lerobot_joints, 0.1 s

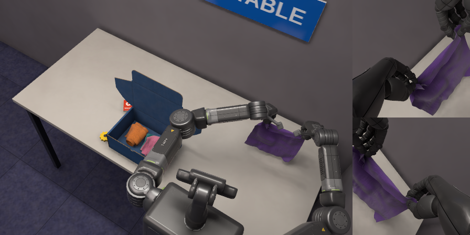R joints 86 32 -65 67 71 -65 8, 675 -184 1030, 8 4 -100, 91 41 9, 0, tips 16 49 121, 24 58 125, 5 56 125, -12 52 122, -28 54 109. L joints 91 9 -75 65 53 -72 46, 656 -12 1030, 8 -2 -100, -98 19 -9, 0, tips 16 -50 121, 24 -57 125, 3 -55 125, -13 -51 122, -27 -53 109. Torso joints 283. Base. Camera -364 -123 2297, 51 29 -81, 54 -84 4
{"right_j1.pos": 85.7, "right_j2.pos": 32.3, "right_j3.pos": -65.5, "right_j4.pos": 67.3, "right_j5.pos": 70.6, "right_j6.pos": -64.7, "right_j7.pos": 7.7, "right_grip.pos": 0, "right_thumb_x.pos": 16.4, "right_thumb_y.pos": 48.7, "right_thumb_z.pos": 120.8, "right_index_x.pos": 23.8, "right_index_y.pos": 57.9, "right_index_z.pos": 125.5, "right_middle_x.pos": 4.6, "right_middle_y.pos": 55.7, "right_middle_z.pos": 124.8, "right_ring_x.pos": -12.4, "right_ring_y.pos": 51.6, "right_ring_z.pos": 121.6, "right_little_x.pos": -28.0, "right_little_y.pos": 53.6, "right_little_z.pos": 109.1, "left_j1.pos": 90.6, "left_j2.pos": 9.3, "left_j3.pos": -75.1, "left_j4.pos": 65.2, "left_j5.pos": 52.6, "left_j6.pos": -71.7, "left_j7.pos": 45.6, "left_grip.pos": 0, "left_thumb_x.pos": 15.7, "left_thumb_y.pos": -49.5, "left_thumb_z.pos": 120.7, "left_index_x.pos": 24.1, "left_index_y.pos": -57.2, "left_index_z.pos": 125.4, "left_middle_x.pos": 3.5, "left_middle_y.pos": -54.7, "left_middle_z.pos": 124.6, "left_ring_x.pos": -12.7, "left_ring_y.pos": -50.7, "left_ring_z.pos": 122.0, "left_little_x.pos": -27.2, "left_little_y.pos": -52.6, "left_little_z.pos": 109.3, "t1.pos": 283.2, "forward.pos": 0.0, "left.pos": 0.0, "turn_left.pos": 0.0}

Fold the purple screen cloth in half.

{"right_j1.pos": 88.4, "right_j2.pos": 31.9, "right_j3.pos": -65.7, "right_j4.pos": 67.4, "right_j5.pos": 70.8, "right_j6.pos": -66.3, "right_j7.pos": 9.7, "right_grip.pos": 0, "right_thumb_x.pos": 19.2, "right_thumb_y.pos": 70.4, "right_thumb_z.pos": 108.8, "right_index_x.pos": 19.5, "right_index_y.pos": 40.2, "right_index_z.pos": 118.2, "right_middle_x.pos": 4.4, "right_middle_y.pos": 48.1, "right_middle_z.pos": 121.4, "right_ring_x.pos": -12.4, "right_ring_y.pos": 51.6, "right_ring_z.pos": 121.6, "right_little_x.pos": -28.0, "right_little_y.pos": 53.6, "right_little_z.pos": 109.1, "left_j1.pos": 92.9, "left_j2.pos": 9.9, "left_j3.pos": -74.3, "left_j4.pos": 64.6, "left_j5.pos": 54.8, "left_j6.pos": -71.7, "left_j7.pos": 42.5, "left_grip.pos": 0, "left_thumb_x.pos": 18.8, "left_thumb_y.pos": -71.1, "left_thumb_z.pos": 108.6, "left_index_x.pos": 20.1, "left_index_y.pos": -39.1, "left_index_z.pos": 117.3, "left_middle_x.pos": 4.1, "left_middle_y.pos": -47.6, "left_middle_z.pos": 120.6, "left_ring_x.pos": -12.7, "left_ring_y.pos": -51.1, "left_ring_z.pos": 122.0, "left_little_x.pos": -27.2, "left_little_y.pos": -52.6, "left_little_z.pos": 109.3, "t1.pos": 283.2, "forward.pos": -0.1, "left.pos": 0.2, "turn_left.pos": 0.0}
